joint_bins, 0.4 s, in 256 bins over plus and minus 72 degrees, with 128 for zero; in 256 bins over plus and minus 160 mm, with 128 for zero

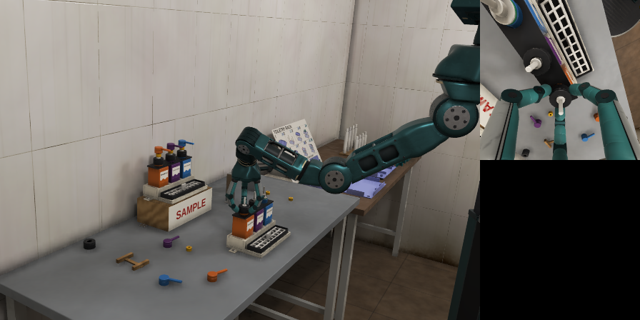R joints 13 48 65 -39 -98 -116, 601 -188 136, 0 1 -100, -3 100 1, 35, tips 0 -25 152, 22 13 153, -23 13 152. Torso joints 717. Base. Camera 609 1255 702, 1 -96 -28, -100 -3 6

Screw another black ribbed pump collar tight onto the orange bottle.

136 115 154 174 153 48 60 128 126 129 129 129 129 131 126 129 128 128 128 128
